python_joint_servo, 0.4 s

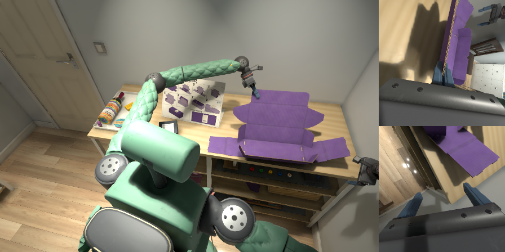R joints 100 101 -102 108 -82 61 -84, 603 -710 932, 44 22 -87, 90 -7 43, 101. L joints 96 16 -91 72 -48 69 -18, 858 -176 1066, -26 -62 -74, -86 -20 47, 2. Torso joints 606. Base. Camera -185 -260 1902, 60 32 -74, 40 -91 -7
right.servo_j([1.746, 1.764, -1.781, 1.892, -1.431, 1.059, -1.475])
right.gripper.move(0.101)
left.servo_j([1.668, 0.278, -1.590, 1.265, -0.842, 1.208, -0.322])
left.gripper.move(0.002)
torso.move(0.606)
base.move(0.000, 0.000, 0.000)

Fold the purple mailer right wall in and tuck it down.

right.servo_j([1.687, 1.682, -1.812, 1.849, -1.465, 0.956, -1.429])
left.gripper.move(0.000)
